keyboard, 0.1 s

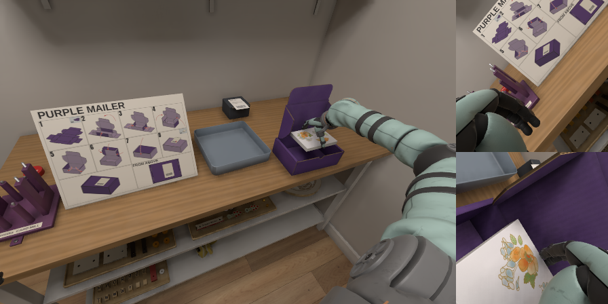R 367 450 641, 24 97 10, -35 -1 94, 81, tips 14 -21 98, 19 97 100, 4 96 103. L -394 439 98, -4 100 8, 32 9 -94, 35, tips 12 -15 105, 18 -63 106, 3 -63 105. Base. Head -34 35. Camera 1402, 4 65 76, 100 -6 0

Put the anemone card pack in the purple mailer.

R> a1 f10 w1
